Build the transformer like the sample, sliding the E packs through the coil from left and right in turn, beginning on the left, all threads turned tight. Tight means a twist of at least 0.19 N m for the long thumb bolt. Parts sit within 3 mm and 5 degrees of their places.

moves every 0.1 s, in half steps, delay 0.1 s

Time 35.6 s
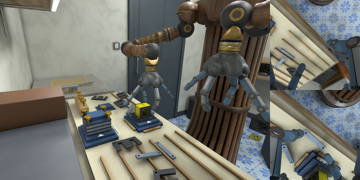C518 R523580449501600500539499408088t500447679i646500658m500554679r355500659e489511548 L576550376500600500587500549088t500554679i646500657m500446679r354500658e673476337

hold
L501498504
L501498506
L499498506
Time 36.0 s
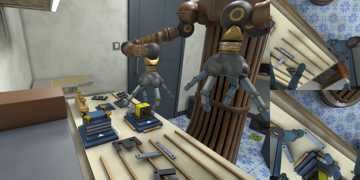C518 R524580449501600499539499408088t500447679i646500658m500554679r355500659e489511548 L576550376500600500587500549088t500554679i646500657m500446679r354500658e673476337

hold
hold
hold
R500510502
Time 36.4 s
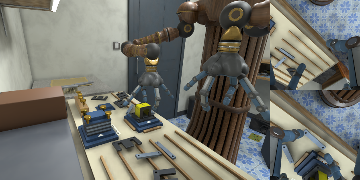C518 R524580449501600499539499408088t500447679i646500658m500554679r355500659e489511548 L576550376500600500587500549088t500554679i646500657m500446679r354500658e672476337

R500522500 L501498504
R502526500
R502522502500500502500
R502514502
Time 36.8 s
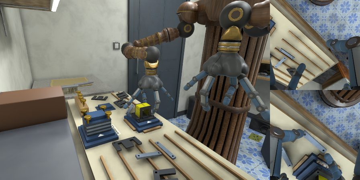C518 R523586448500600500539500408088t500447679i646500658m500554679r355500659e490514548 L576550376500600500587500549088t500554679i646500657m500446679r354500658e672476337

R502504502
hold
Rt500503500m500497500
Rt500508500m500492500
Rt500512500m500488500
